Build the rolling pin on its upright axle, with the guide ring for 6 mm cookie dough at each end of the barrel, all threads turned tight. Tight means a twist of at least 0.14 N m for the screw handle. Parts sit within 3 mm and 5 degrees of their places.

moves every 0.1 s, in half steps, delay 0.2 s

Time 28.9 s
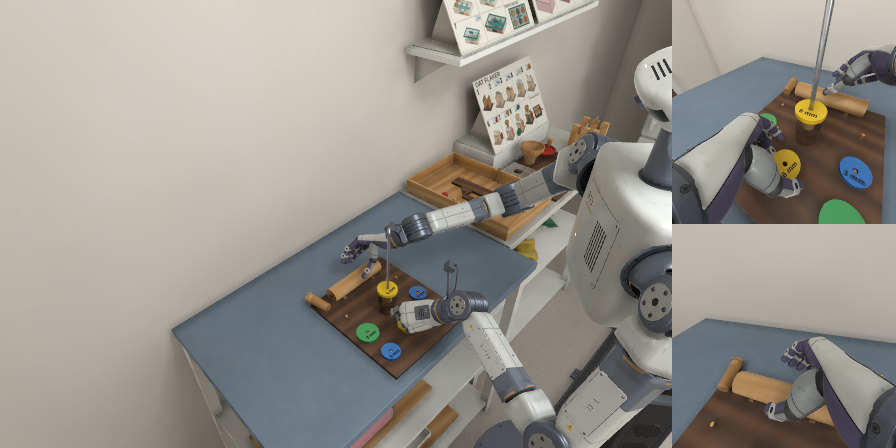C537 R501727495449576460433493574067t515506625i521588626m504588625r488589622l472591609e620693525 L536733452499581559600500502045t515494625i515412625m506456574r491460566l479461560e590707346

L497518499511506500500
L501518508
L500512506
L501506502
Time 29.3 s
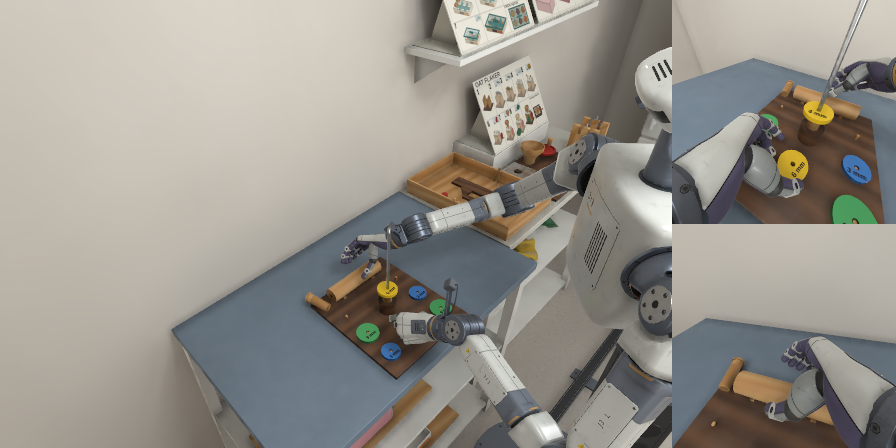C537 R501727495449576460433493574067t515506625i521588626m504588625r488589622l472591609e620693525 L535735450503575567600500496045t515494625i515412625m506456574r491460566l479461560e591706340

L500504500
hold
hold
hold
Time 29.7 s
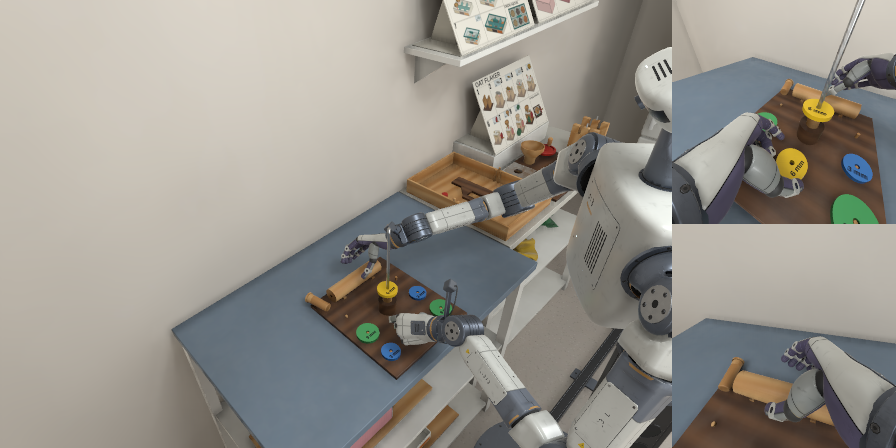C537 R501727495449576460433493574067t515506625i521588626m504588625r488589622l472591609e620693525 L535736450503574567600500496045t515494625i515412625m506456574r491460566l479461560e592707341

R497520499 L501516504
R493540494 L501530508500502500500e500502506
R493550492 L502532510e501502508
R492546495t500505500i500495500m500494500r500494500l500494501 L499524509t500497499i500506500e501502508
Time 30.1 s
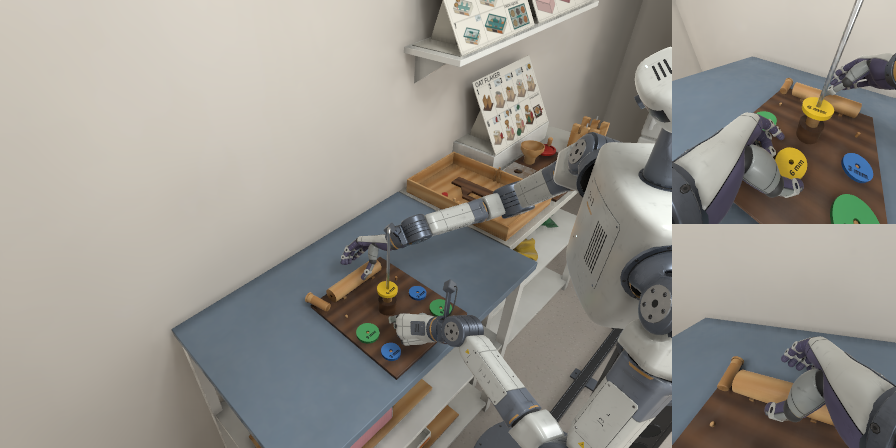C537 R500731495449576460433493574067t515506625i521588626m504588625r488589622l472591609e620694524 L536739451503575567600500496045t515494625i515412625m506456574r491460566l479461560e592707341

R494536496t500511500i500489500m500488500r500488500l500486501 L500516506t500491499i500512500
R497524497t500511500i500489500m500488500r500488500 L501510504t500490500i500512500
Rt500510500i500488500m500488500r500488500l500490499 Lt499488500i500512500
Rt500510500i500488500m500488500r500488500l500490499 Lt499500500i500501500
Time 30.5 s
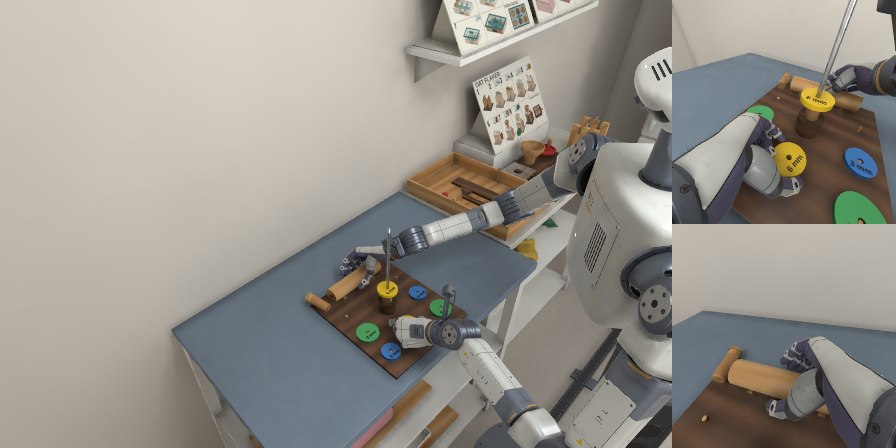C537 R499738494449576460432493573049t515514625i521579626m504578625r488579622l472579610e619697520 L535742453503574567600500495035t516489624i516420625m506456574r491460566l479461560e592707343

Rt500510500i500487500m500488500r500488500l500489500 Lt499496500i500505500m500500498r500500499l500500499
Rt500503499i500497499m500499499r500496500l500497500 Li500505499m500500497r500500497l500500497
Rt501516497i500494498m500498498 Lt499494499i500506499m500500497
R501492497502498499500t502528492i499489496m500496497r500502500 L500500500m500500497r500500497
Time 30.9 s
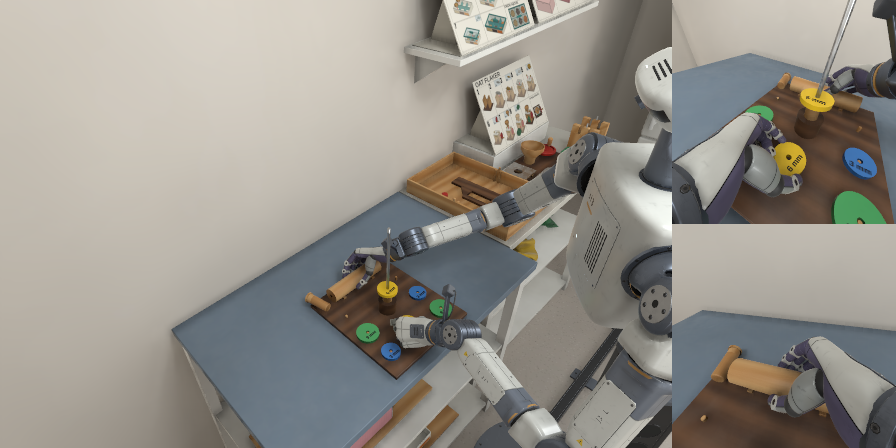C537 R499738494449576460433493574040t515517625i521572626m504571627r487568622l472568609e619697520 L535742453503574567600500495035t516489625i516421626m506456573r491460565l479461559e592707343

R500472500t502529492i499486496m500493497r500499499 L500488500m500500497r499500497l500500498
R500442500507492502500t502529492i499482496m500489497r500495499l500497500e497476531 L499466498
R503414497515484505500m501488497e493462545 L497438497500502500500t500494500m500500497r500499497l500499498
R506394493522478507500i500481496e494452553 L492414495500506500500
